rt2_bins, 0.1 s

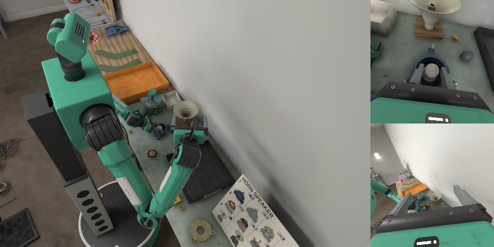R 398 -308 1380, 50 85 -15, 86 -51 -3, 110. L 429 150 842, 74 -13 -66, -12 -99 6, 44. Base. Camera 32 -954 2183, 31 59 -75, 88 -47 0

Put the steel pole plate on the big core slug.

0 128 128 128 128 128 128 0 126 129 137 128 128 128 153 128 128 128
